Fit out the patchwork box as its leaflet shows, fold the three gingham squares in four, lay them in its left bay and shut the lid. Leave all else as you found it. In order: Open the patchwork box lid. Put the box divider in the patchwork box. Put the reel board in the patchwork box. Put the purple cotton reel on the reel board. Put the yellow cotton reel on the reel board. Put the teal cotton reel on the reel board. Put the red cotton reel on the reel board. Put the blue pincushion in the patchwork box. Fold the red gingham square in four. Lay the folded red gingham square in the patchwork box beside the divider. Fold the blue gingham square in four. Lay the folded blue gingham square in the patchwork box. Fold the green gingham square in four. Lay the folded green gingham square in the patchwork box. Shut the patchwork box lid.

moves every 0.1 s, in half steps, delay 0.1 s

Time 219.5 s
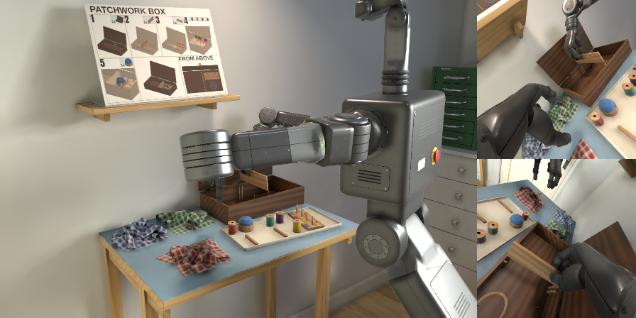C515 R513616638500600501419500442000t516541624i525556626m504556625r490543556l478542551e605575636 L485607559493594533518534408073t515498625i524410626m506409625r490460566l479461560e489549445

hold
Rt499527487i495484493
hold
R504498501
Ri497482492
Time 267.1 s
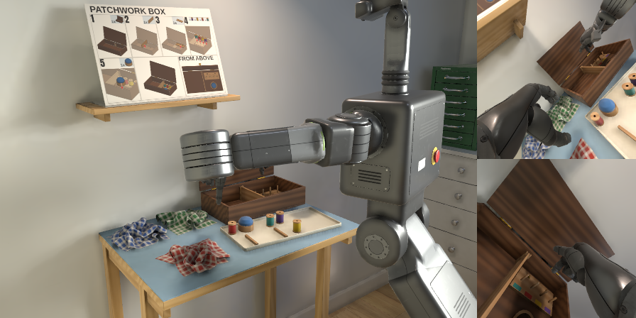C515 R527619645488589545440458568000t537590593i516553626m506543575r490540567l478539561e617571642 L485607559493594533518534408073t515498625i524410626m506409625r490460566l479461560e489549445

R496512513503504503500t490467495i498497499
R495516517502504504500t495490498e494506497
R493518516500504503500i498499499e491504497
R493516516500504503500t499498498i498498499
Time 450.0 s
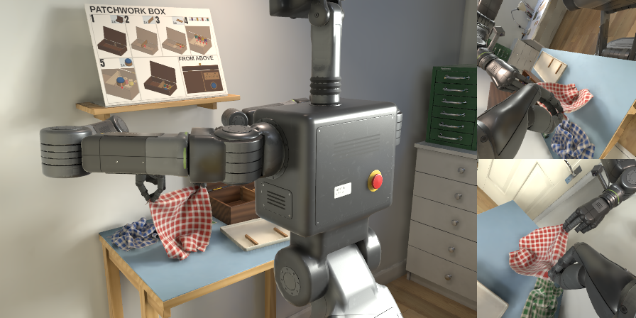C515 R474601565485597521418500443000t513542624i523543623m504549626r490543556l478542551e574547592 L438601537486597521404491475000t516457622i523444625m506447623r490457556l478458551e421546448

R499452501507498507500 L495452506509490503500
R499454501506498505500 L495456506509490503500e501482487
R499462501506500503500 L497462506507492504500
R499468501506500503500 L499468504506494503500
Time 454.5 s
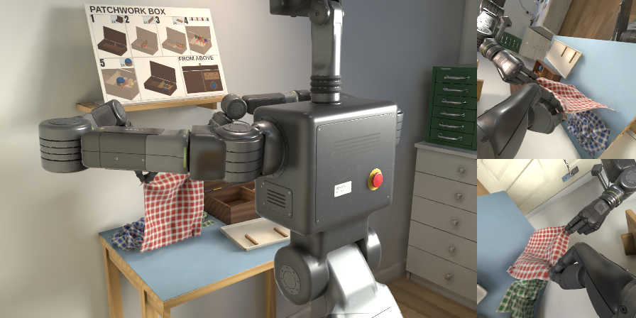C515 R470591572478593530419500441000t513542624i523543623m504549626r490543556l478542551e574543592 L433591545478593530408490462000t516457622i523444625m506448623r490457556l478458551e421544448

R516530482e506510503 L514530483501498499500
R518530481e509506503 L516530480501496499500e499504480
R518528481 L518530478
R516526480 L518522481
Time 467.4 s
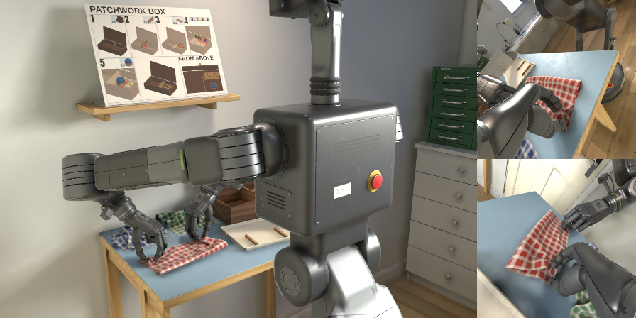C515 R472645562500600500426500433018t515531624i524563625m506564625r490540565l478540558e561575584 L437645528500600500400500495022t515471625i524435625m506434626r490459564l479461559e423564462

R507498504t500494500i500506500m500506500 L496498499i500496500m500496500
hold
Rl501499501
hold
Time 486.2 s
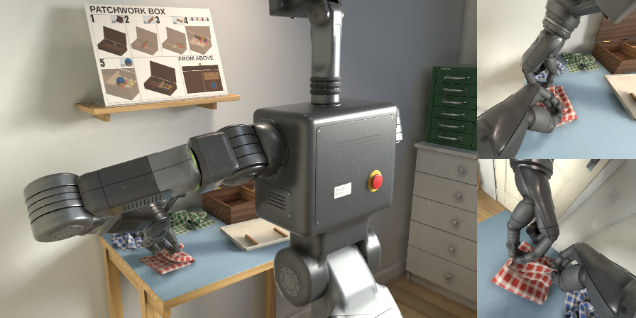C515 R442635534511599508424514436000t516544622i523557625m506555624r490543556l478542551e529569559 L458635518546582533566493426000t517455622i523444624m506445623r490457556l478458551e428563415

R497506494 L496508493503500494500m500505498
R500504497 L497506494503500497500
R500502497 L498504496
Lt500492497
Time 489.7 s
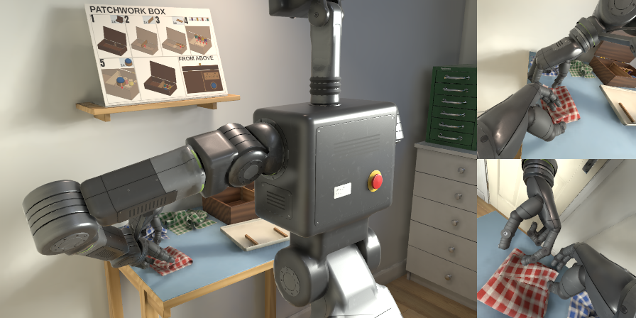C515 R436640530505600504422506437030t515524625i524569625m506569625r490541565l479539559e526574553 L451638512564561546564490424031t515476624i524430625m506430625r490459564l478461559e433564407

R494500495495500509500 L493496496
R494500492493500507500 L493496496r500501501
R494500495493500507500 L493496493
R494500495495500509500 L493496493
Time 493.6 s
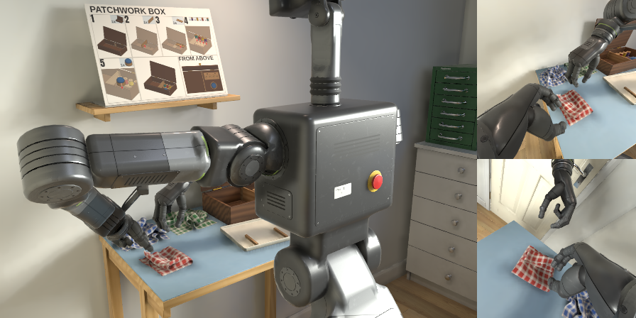C515 R454626536499600500421499438020t516531623i523566625m506566625r490540565l479539559e545567577 L442622501547582534553505415031t515476624i524430625m506430625r490460566l479461560e436540400

R514520497499500501500
R513520498497498503500i500501500
R513522498
R511522500t500499500
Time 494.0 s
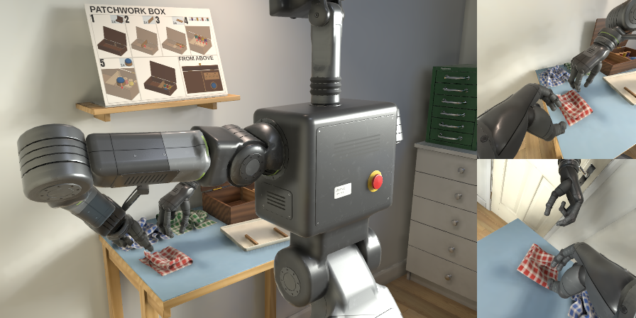C515 R456630536498600499422498438024t515528624i523566626m506567626r490540566l478539560e548570578 L442622501547582534553505415031t515476624i524430625m506430625r490460566l479461560e436540400

R508520500499500501500
R507522498497500503500
R506522500
R504520501
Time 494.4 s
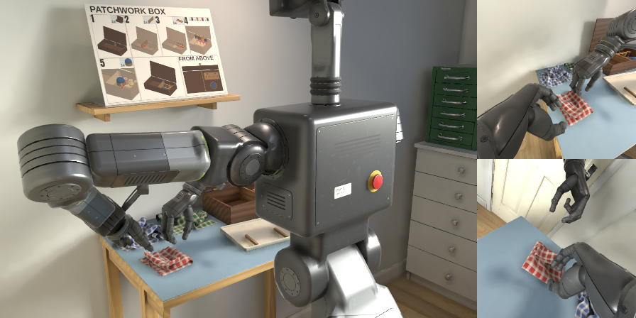C515 R458635536497600497422496438025t515527624i523567625m506567626r490540566l478539560e549574578 L442622501547582534553505415031t515476624i524430625m506430625r490460566l479461560e436540400

R503522500499500501500e498508496
R501522499
R501522501
R503522500
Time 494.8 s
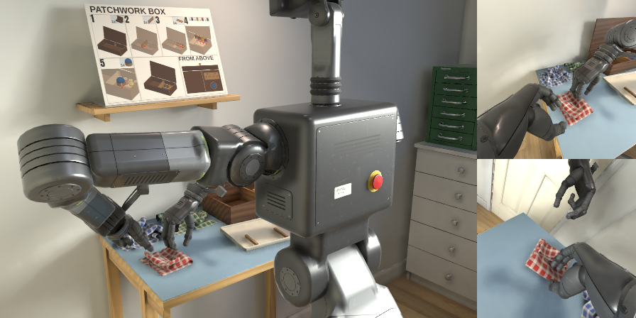C515 R458640535496600496422495438025t515527624i523567625m506567626r490540566l478539560e550576577 L442622501547582534553505415031t515476624i524430625m506430625r490460566l479461560e436540400

R503520500
R501516501
R501510501
R503504500
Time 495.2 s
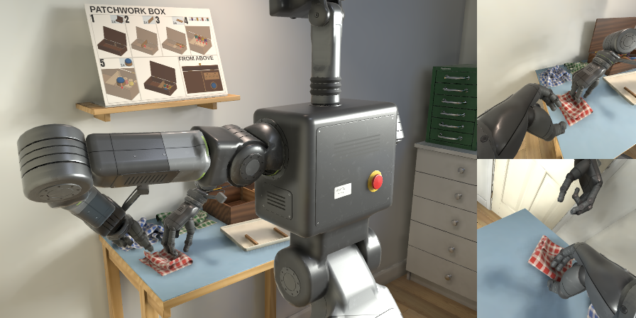C515 R458645536496600497422495437025t515527624i523567625m506567626r490540566l478539560e550579576 L442622501547582534553505415031t515476624i524430625m506430625r490460566l479461560e436540400

R503502500
hold
hold
hold
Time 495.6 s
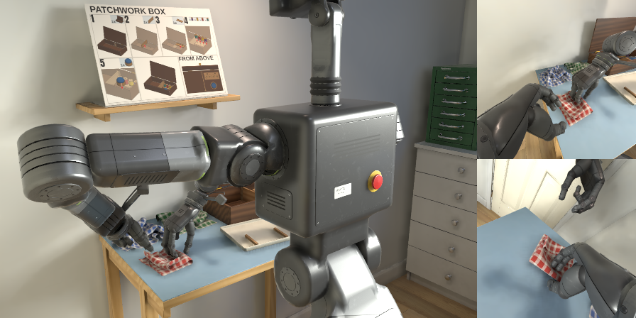C515 R458646536496600496422495437025t515527624i523567625m506567626r490540566l478539560e550580575 L442622501547582534553505415031t515476624i524430625m506430625r490460566l479461560e436540400

R500498500t500502500m500498499
R499498499t501507498i500497499m500496498r500500499l500500499
Rt500502500i500499500m500498500r499500500l501500500
Rt501505499i500497500m500497500r500500499l501500499
Rt500498501i500500501m500500501r500500501l501500500
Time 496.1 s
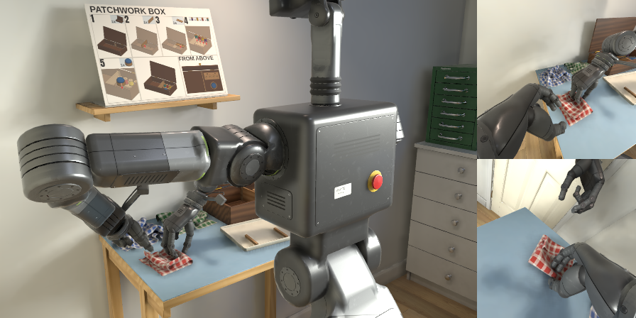C515 R458646535496600496422495437017t515532624i523565625m506563625r490540565l479539559e549580575 L442622501547582534553505415031t515476624i524430625m506430625r490460566l479461560e436540400

R501498499t500501500m500499500
Rt500507499i500496499m500496499r500500499l500500499
Rt501514496i499492498m500492497r500500497l500500497
R500498500t501515495i499492497m500492497
R499500499t501511496i499494498m500494498r500500497l501500497
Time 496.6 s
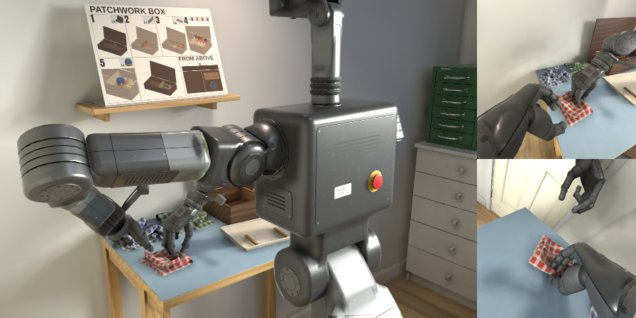C515 R458646535496600497422495437003t516540622i523559624m506558623r490540564l479539557e549580575 L442622501547582534553505415031t515476624i524430625m506430625r490460566l479461560e436540400

Rr500500497l501501497
hold
R500498500i500496499m500496499r500500497l500500498
R499498499t501506498l500500498
R498500496t501507498r500501497
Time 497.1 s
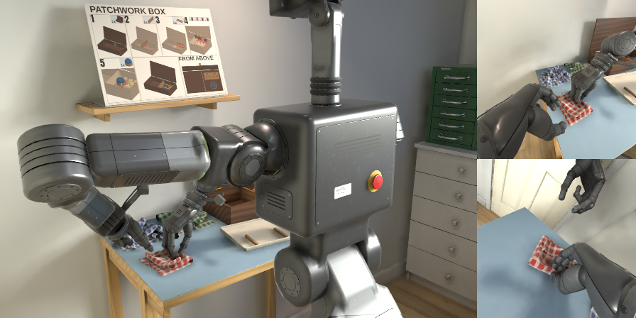C515 R457646535496600496422495437000t516543621i523558624m506556623r490540560l479540554e549580575 L442622501547582534553505415031t515476624i524430625m506430625r490460566l479461560e436540400

R500500497i499495499m500496498l500501498
hold
R500498500t500508497m499495498r499501499l500501499
Ri499495498l500501499
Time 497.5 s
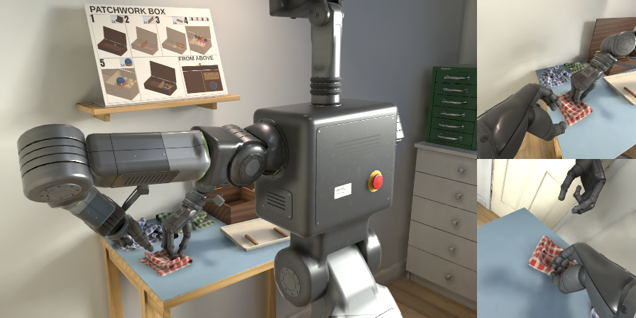C515 R457646534496600496422495437000t516542622i523557624m506556623r490541557l479540552e548580574 L442622501547582534553505415031t515476624i524430625m506430625r490460566l479461560e436540400

Rr500501499
Rm500495498r500501499
Rl500501500
Rr500501499
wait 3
R501500501
hold
R501500501
hold
hold
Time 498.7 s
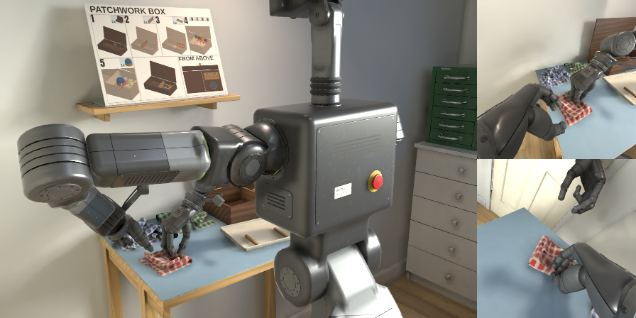C515 R457646534496600496422495437000t516542622i523557624m506556624r490543556l478542551e548580574 L442622501547582534553505415031t515476624i524430625m506430625r490460566l479461560e436540400

R501496501
R500494500
R499486499
R498480496
R497472497
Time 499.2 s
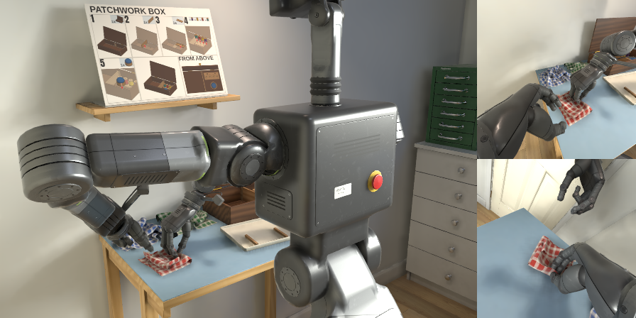C515 R456645534496600497422495437000t516542622i523557624m506555624r490543556l478542551e548580574 L442622501547582534553505415031t515476624i524430625m506430625r490460566l479461560e436540400

R497470497
R497466497
R498464496
R500464500
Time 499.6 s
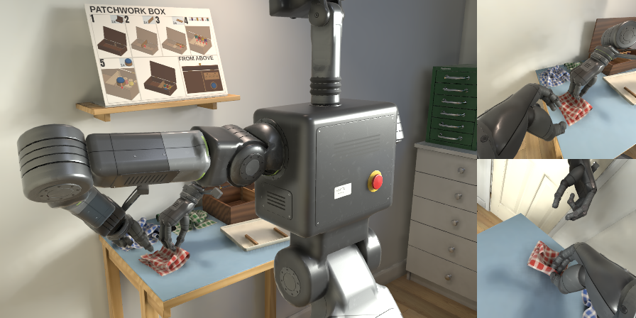C515 R455640534496600497422495437000t516542622i523557624m506555624r490543556l478542551e547577575 L442622501547582534553505415031t515476624i524430625m506430625r490460566l479461560e436540400

R501464501e495474506
R501464501
R501464501501500499500
R503466503501502499500
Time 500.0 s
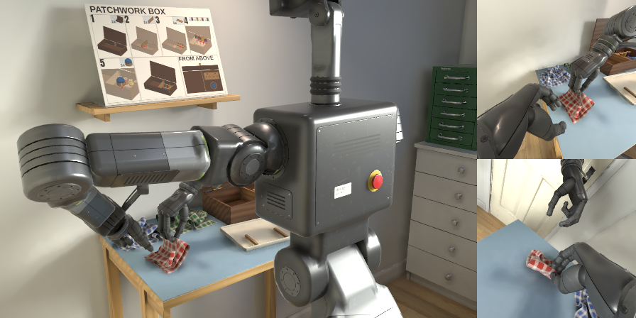C515 R455632533496600497422495437000t516542622i523557624m506555624r490543556l478542551e547572577 L442622501547582534553505415031t515476624i524430625m506430625r490460566l479461560e436540400

R504466504501502499500
R506466508501502499500
R506466508501502499500
R506466511501502499500
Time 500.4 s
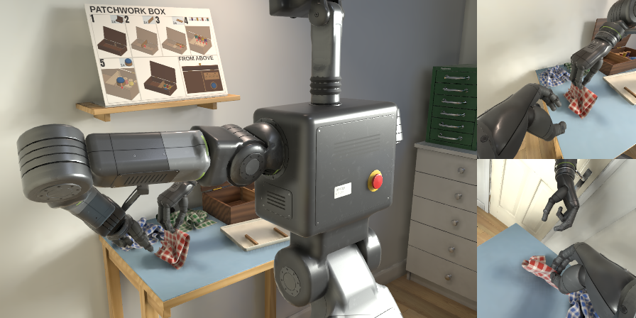C515 R455626534497600498421496438000t516542622i523557624m506555624r490543556l478542551e547567578 L442622501547582534553505415031t515476624i524430625m506430625r490460566l479461560e436540400

R507466512501502499500
R509466514501502499500
R509466514501502499500
R509468514500502497500e504474507
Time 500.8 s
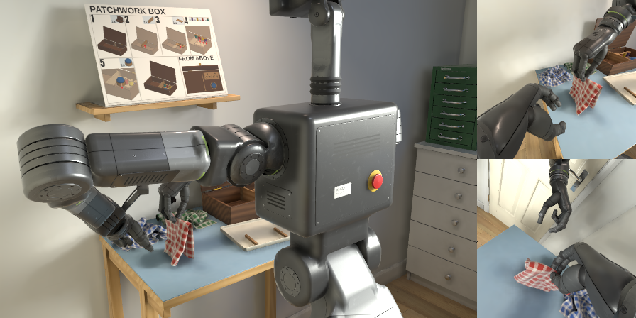C515 R457618537498600499420498440000t516542622i523557624m506555624r490543556l478542551e548563580 L442622501547582534553505415031t515476624i524430625m506430625r490460566l479461560e436540400

R510470515500502497500
R509474514501502499500
R507478512
R506484508
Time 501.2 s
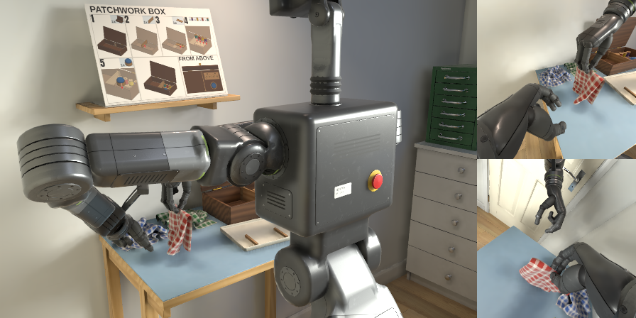C515 R458612540500600499419499441000t516542622i523557624m506555624r490543556l478542551e550559582 L442622501547582534553505415031t515476624i524430625m506430625r490460566l479461560e436540400

R506490505
hold
hold
hold
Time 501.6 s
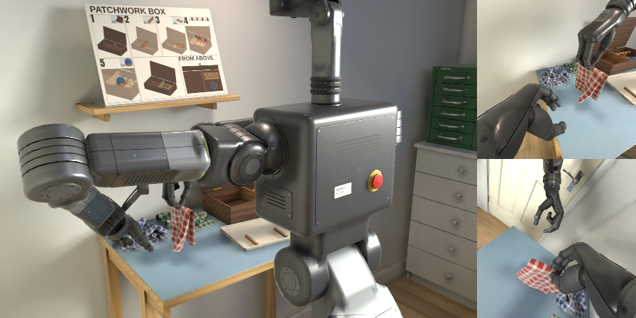C515 R459610541500600500419499441000t516542622i523557624m506555624r490543556l478542551e551558582 L442622501547582534553505415031t515476624i524430625m506430625r490460566l479461560e436540400

hold
hold
hold
hold
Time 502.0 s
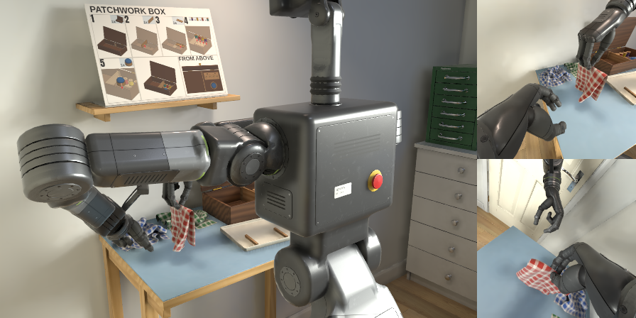C515 R459610541500600500419500441000t516542622i523557624m506555624r490543556l478542551e551558582 L442622501547582534553505415031t515476624i524430625m506430625r490460566l479461560e436540400

hold
hold
hold
hold
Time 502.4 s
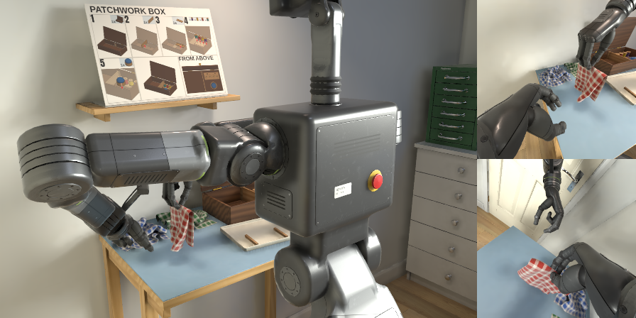C515 R459610541500600500419500441000t516542622i523557624m506555624r490543556l478542551e551558582 L442622501547582534553505415031t515476624i524430625m506430625r490460566l479461560e436540400

hold
hold
hold
hold
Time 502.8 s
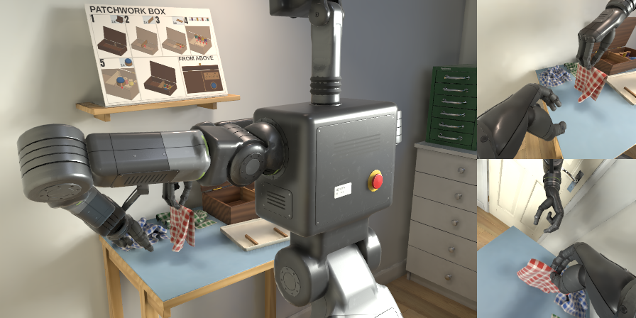C515 R459610541500600500419500441000t516542622i523557624m506555624r490543556l478542551e551558582 L442622501547582534553505415031t515476624i524430625m506430625r490460566l479461560e436540400

hold
hold
hold
hold
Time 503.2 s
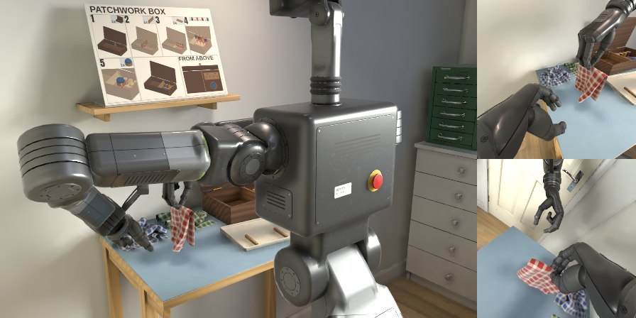C515 R459610541500600500419500441000t516542622i523557624m506555624r490543556l478542551e551558582 L442622501547582534553505415031t515476624i524430625m506430625r490460566l479461560e436540400

hold
hold
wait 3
R503496503
R503496506
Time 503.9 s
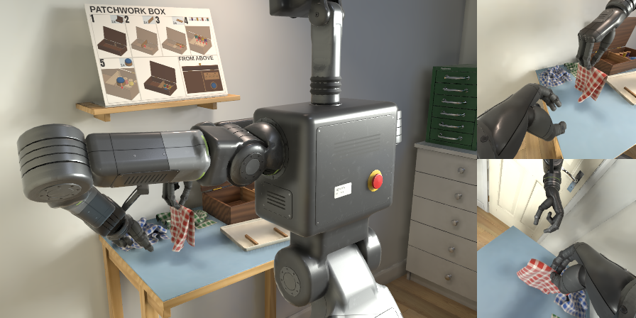C515 R459610541500600500419500441000t516542622i523557624m506555624r490543556l478542551e551558582 L442622501547582534553505415031t515476624i524430625m506430625r490460566l479461560e436540400

R503494511499500501500
R503494514497500503500
R505494515
R505494518499500504500
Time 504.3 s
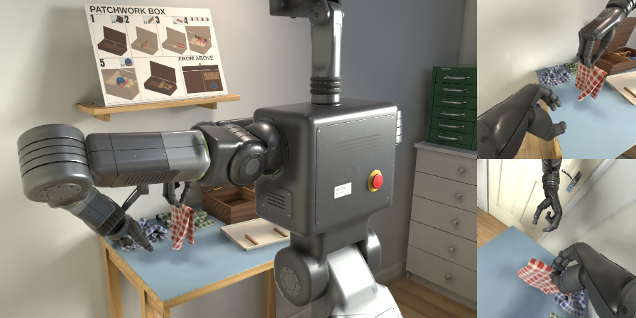C515 R459610543499600499419498441000t516542622i523557624m506555624r490543556l478542551e552558583 L442622501547582534553505415031t515476624i524430625m506430625r490460566l479461560e436540400

R505494521497500506500
R506492525495500506500
R507490528495500506500
R507490531496500507500
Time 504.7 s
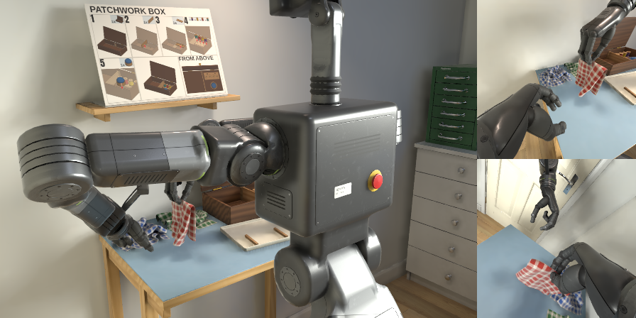C515 R460609547495600497419494441000t516542622i523557624m506555624r490543556l478542551e555560584 L442622501547582534553505415031t515476624i524430625m506430625r490460566l479461560e436540400

R510490534496500507500
R510492536495500506500
R510490539493500507500
R510490539495500509500
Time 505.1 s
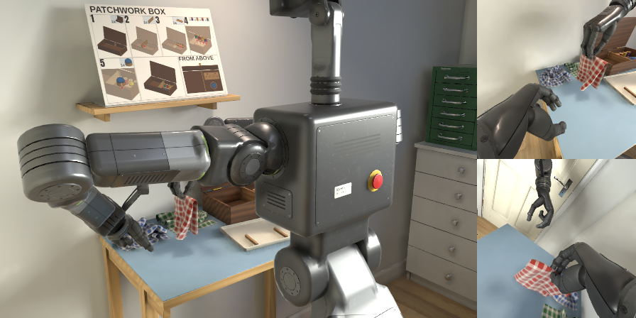C515 R461607554491599493420488441000t516542622i523557624m506555624r490543556l478542551e559562586 L442622501547582534553505415031t515476624i524430625m506430625r490460566l479461560e436540400

R513492542495500509500
R511494541495500509500
R511494543495500509500e519508506
R511496541495500509500
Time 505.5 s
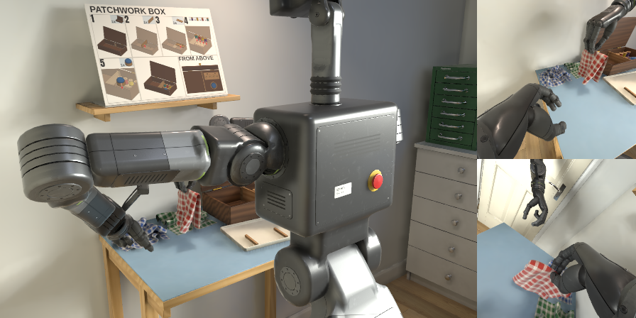C515 R462605563485598489421481442000t516542622i523557624m506555624r490543556l478542551e564565588 L442622501547582534553505415031t515476624i524430625m506430625r490460566l479461560e436540400

R513496542495500509500
R513498542495500506500
R510498542496500504500
R508498544496500504500
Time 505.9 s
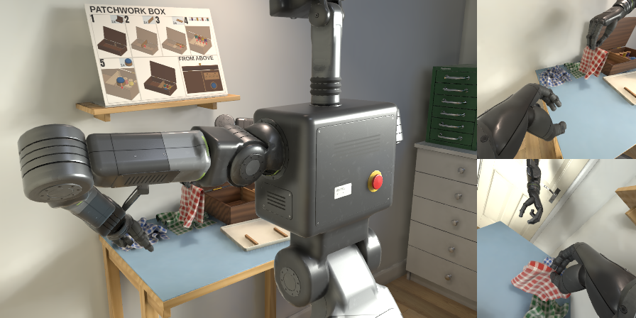C515 R464605572479597485422474443000t516542622i523557624m506555624r490543556l478542551e568568589 L442622501547582534553505415031t515476624i524430625m506430625r490460566l479461560e436540400

R510498545497500506500
R511500546497500506500
R510498545496500504500
R511498543496500504500
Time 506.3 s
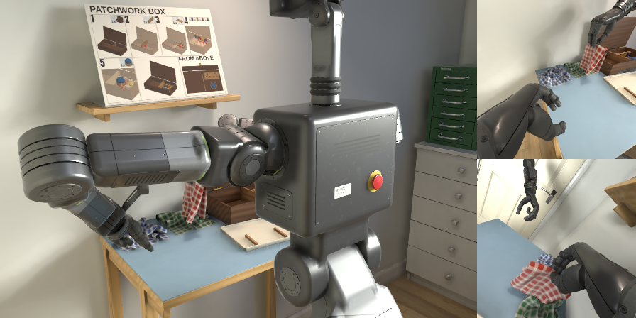C515 R465605581476595482423470444000t516542622i523557624m506555624r490543556l478542551e569570588 L442622501547582534553505415031t515476624i524430625m506430625r490460566l479461560e436540400

R513498542497500506500
R516498542
R518498539497500503500
R521498536496500504500e504498501
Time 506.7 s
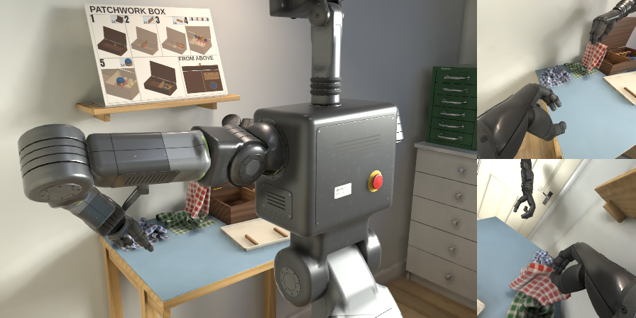C515 R467605590473594480424466444000t516542622i523557624m506555624r490543556l478542551e568571588 L442622501547582534553505415031t515476624i524430625m506430625r490460566l479461560e436540400

R525500532497500506500e513498504
R528500529t501509497
R529502527
R531502526500500497500i499494499
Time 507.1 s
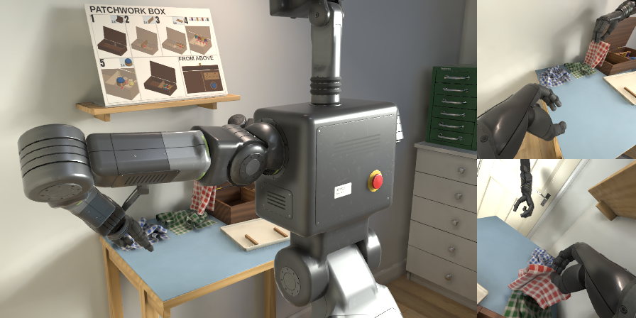C515 R472605597470593478425463445000t516542622i523557624m506555624r490543556l478542551e571571589 L442622501547582534553505415031t515476624i524430625m506430625r490460566l479461560e436540400

R532506527m500495498
R533508529501500499500
R535510527501500499500t501510497m500494498
R533512526t501510496i500494497
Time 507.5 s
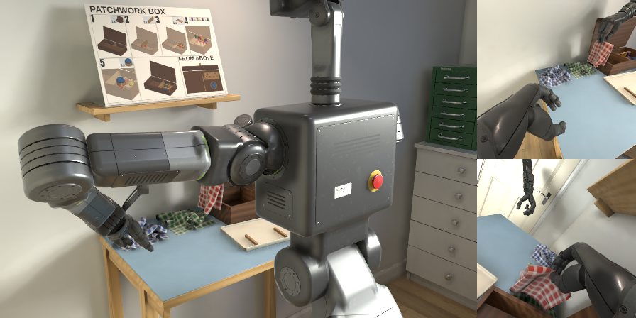C515 R478607603471593479425464445000t516542622i523557625m506555624r490543556l478542551e573571589 L442622501547582534553505415031t515476624i524430625m506430625r490460566l479461560e436540400

R535514524503500497500t501511496i500493497
R532514522504500496500m499493497
R530514520503500494500
R530518520504500493500i498493498
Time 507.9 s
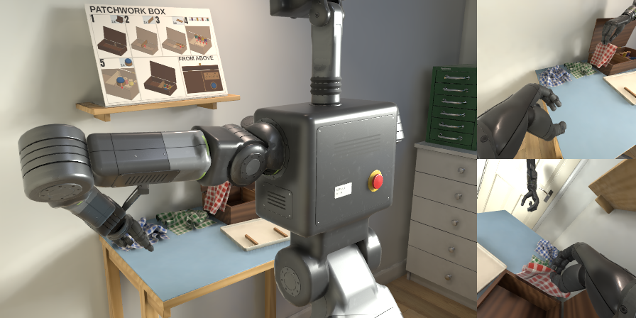C515 R485610609473594480424467444000t516542622i524557624m506555625r490543556l478542551e576572590 L442622501547582534553505415031t515476624i524430625m506430625r490460566l479461560e436540400

R529522519505500494500m500494497
R529524519505500494500e510496504
R527526517504500493500m500494497
R527526517505500491500t501512496
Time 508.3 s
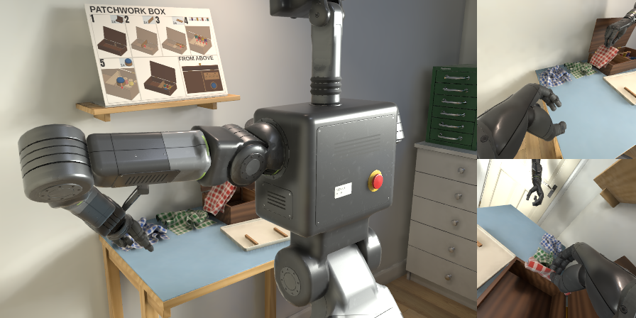C515 R491615613477596483423472443000t516542623i523556625m506554624r490543556l478542551e578572590 L442622501547582534553505415031t515476624i524430625m506430625r490460566l479461560e436540400

R526528516507500493500
R525528518507500493500
R526528519507500490500t501512495i499492497m499493497
R526526516509500487500
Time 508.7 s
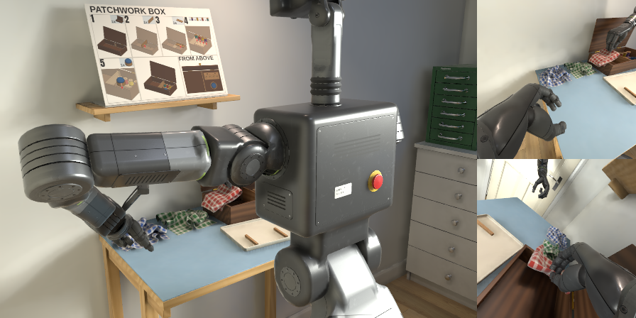C515 R496621617483598488421479442000t516542623i523557625m506554625r490543556l478542551e579572590 L442622501547582534553505415031t515476624i524430625m506430625r490460566l479461560e436540400

R523526513509500487500
R522528515509500487500
R522528515509500487500
R520526513509500487500
